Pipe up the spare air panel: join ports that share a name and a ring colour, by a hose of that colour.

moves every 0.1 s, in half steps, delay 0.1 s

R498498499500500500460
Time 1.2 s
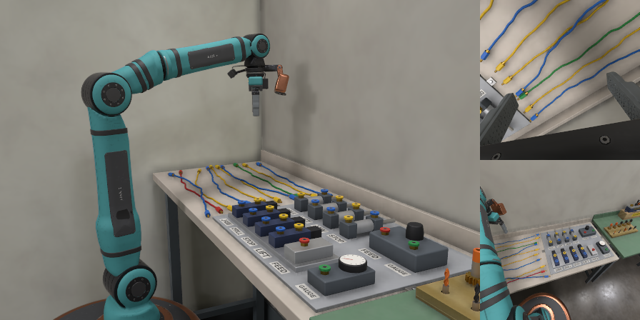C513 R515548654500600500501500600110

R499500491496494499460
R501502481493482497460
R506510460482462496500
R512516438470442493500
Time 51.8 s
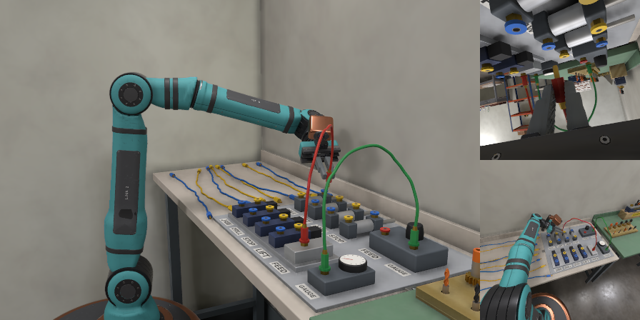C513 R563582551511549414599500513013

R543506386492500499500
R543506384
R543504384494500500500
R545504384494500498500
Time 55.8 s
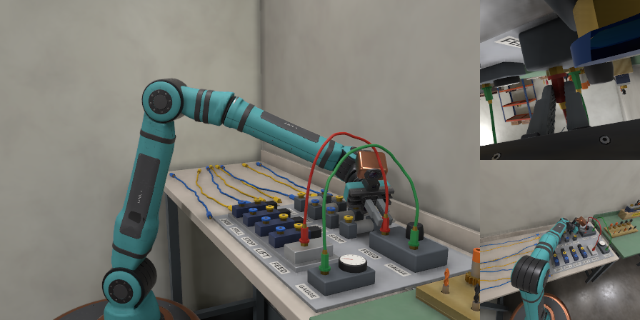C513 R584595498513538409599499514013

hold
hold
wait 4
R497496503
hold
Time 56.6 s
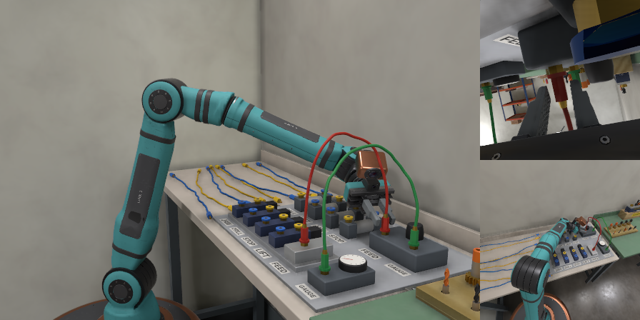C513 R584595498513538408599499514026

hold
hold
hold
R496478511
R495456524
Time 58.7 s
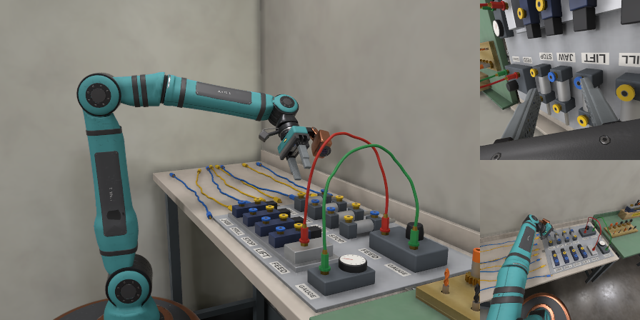C513 R543582566519571432455568558050

R411530631503402578500
R411530631504400576500
R411532629503396572500
R412532627503396567500
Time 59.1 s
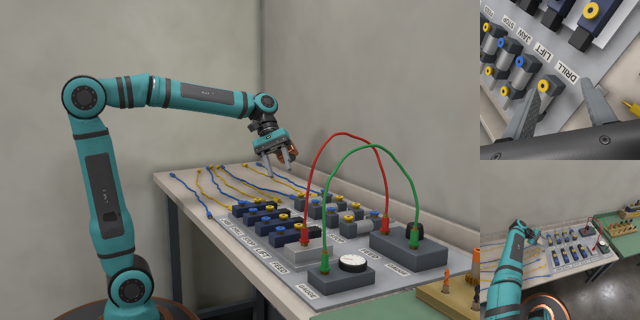C513 R529587587520580443409536518050

R419536619502400558500
R429540604502410548500
R453548570503436533500
R472554534501462520500
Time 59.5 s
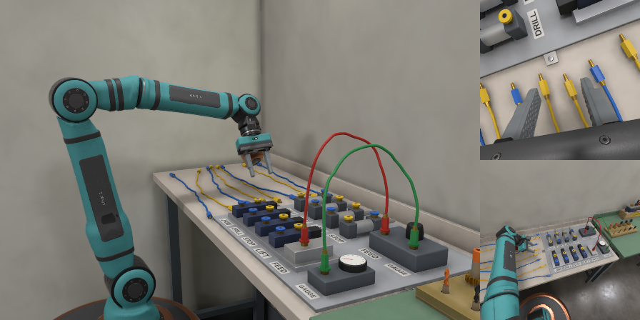C513 R517593606522586455406506465050

R489542511
hold
hold
R498500499502500501500
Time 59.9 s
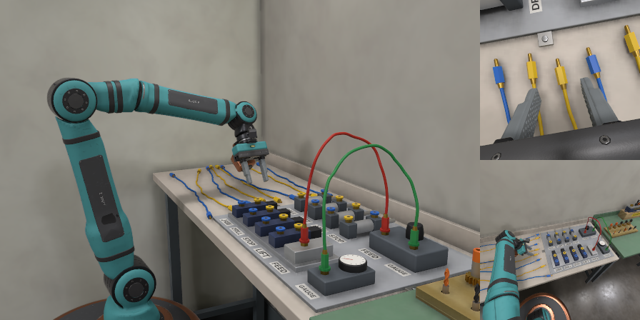C513 R515599609522588457411500455050

hold
hold
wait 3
R499498497
hold
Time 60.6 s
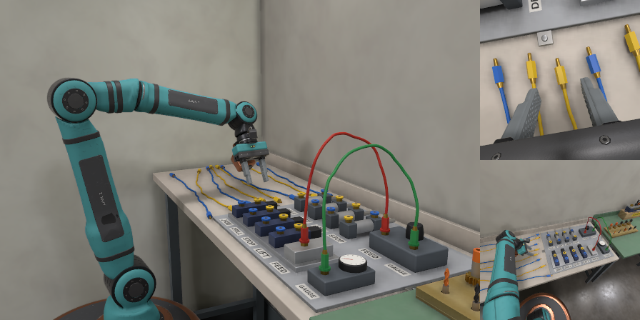C513 R515600609521588458411500455050

hold
hold
R501520492498498499474
R504542484
R508558479498496499500
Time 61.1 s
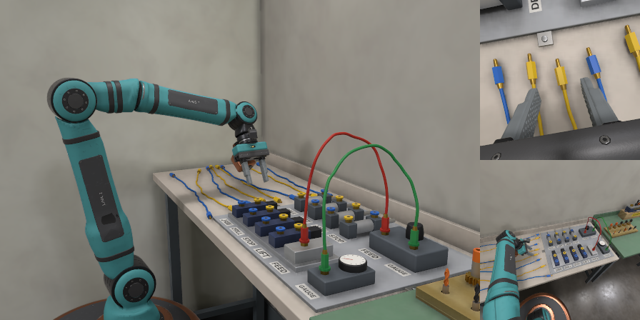C513 R515600608521588458411500455045

R508560478
R510552478
R508544479
R505528487
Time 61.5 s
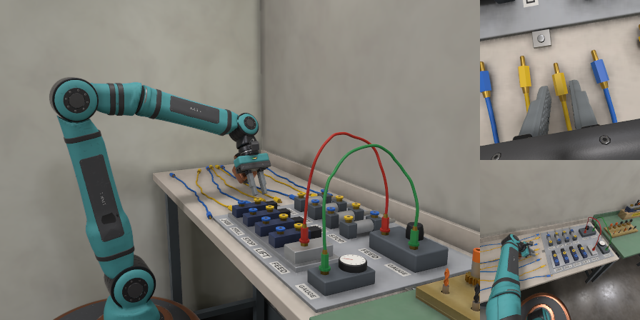C513 R517610605522588458412500453024

hold
hold
hold
R498498499500500500476
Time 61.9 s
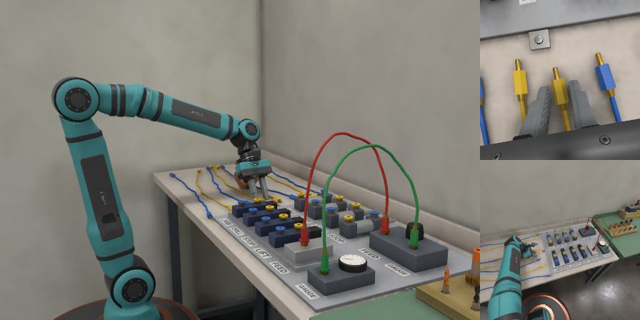C513 R517613603522588458412500453024

hold
hold
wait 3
R498478499
R500456496503502497500
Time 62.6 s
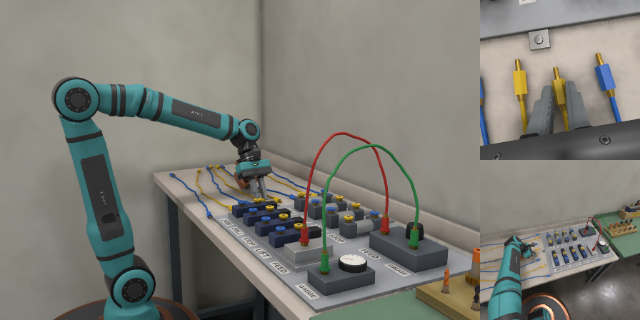C513 R517614603522588457412500453015

R499428480511508489500
R499412461520518480500
R498420435535530470500
R499438416546542464500
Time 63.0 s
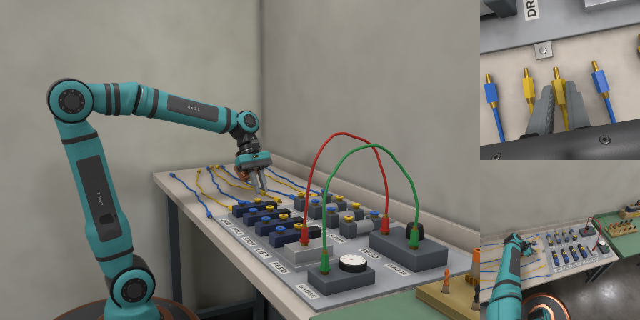C513 R518605601525589461410506457015

R499454406553546460500
R498462408553546462500
R499468412551544466500
R499470416552542470500
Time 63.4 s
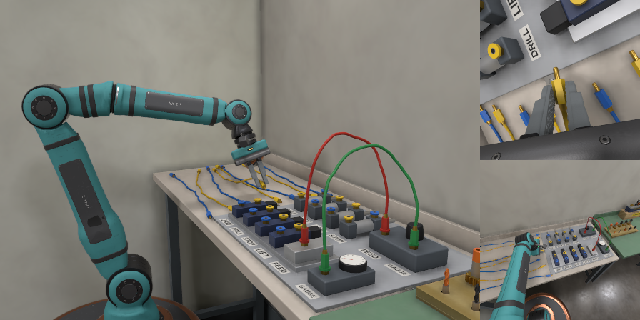C513 R518596587535591479407533485015

R501472417551542472500
R500470419552540475500
R500472421553538479500
R500472421553538479500
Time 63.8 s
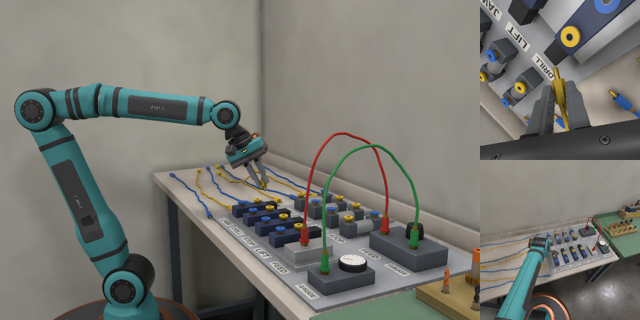C513 R518591574547588496413547518015

R500472421554538482500
R500472421555536484500
R500472421556534487500
R500472419558534487500
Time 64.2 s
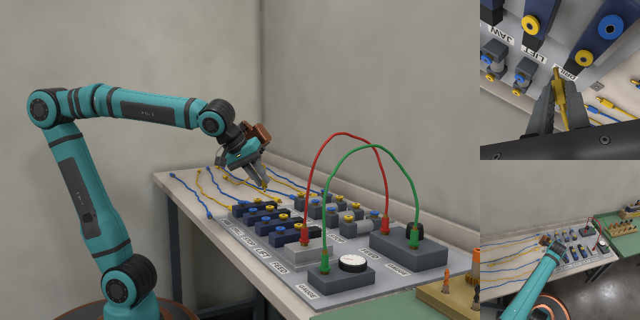C513 R518587561556582512425544550015

R502470413564534490500
R503470407569536492500
R507470402572534490500
R520484401564532488500
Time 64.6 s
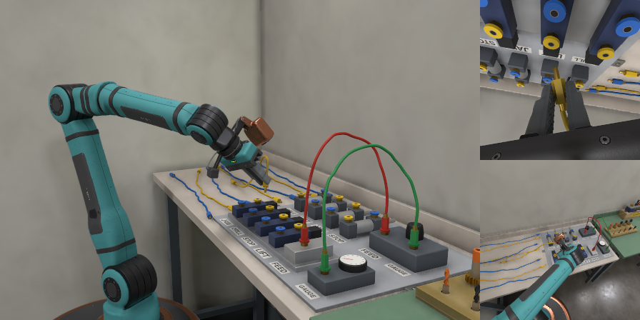C513 R518583547565571528440525576015

R535502406553530483500
R547520419537526480500
R548534435522520481500
R537540458512514485500
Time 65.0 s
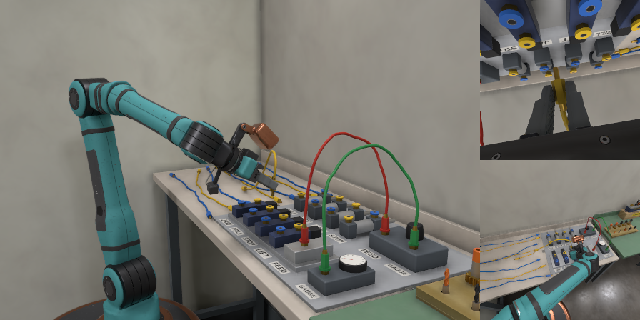C513 R523582532576555536455502589015

R522540476
R510528491502504494500
hold
hold
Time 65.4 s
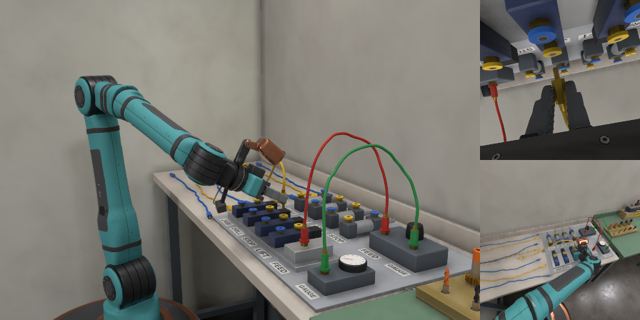C513 R528589526581547534461500592015

R497500501
hold
hold
hold
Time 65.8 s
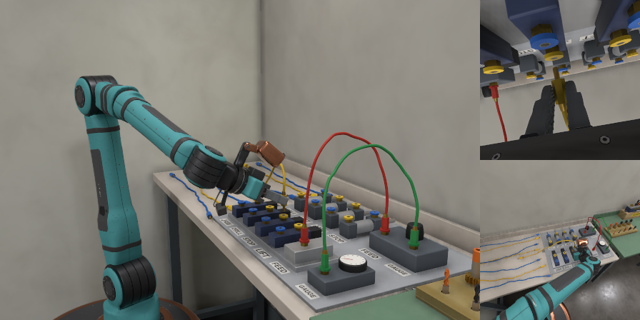C513 R528589526581547534461500592015

hold
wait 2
R497504503
R497510503503500499500
R497514503
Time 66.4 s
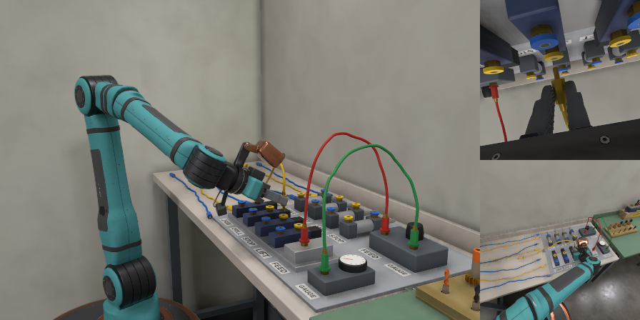C513 R528590526581547534461500592015

R497516501
R499520502
R499522502499500502500
R501530503498500506500
